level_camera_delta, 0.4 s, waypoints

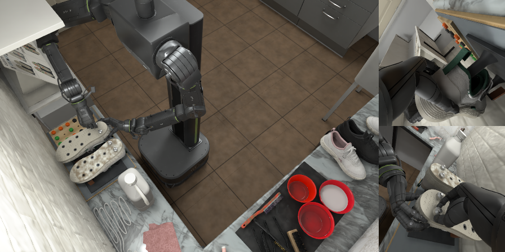R -438 1084 616, 5 100 4, 40 2 -92, 7, tips 10 25 105, 16 50 105, 5 38 59, -9 35 52, -18 34 47. L -426 1146 609, -78 -7 -62, 62 0 -78, 66, tips 13 7 104, 18 -69 106, 4 -73 106, -10 -75 103, -22 -71 92. Base. Camera 1271, 0 87 49, 100 0 0

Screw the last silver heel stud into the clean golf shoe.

R500500500500500500506t505496500i497505500m500500500r500500500l500500500 L500500500500500500485t497467502i500520497m499515497r500505500l500503501 B500500500
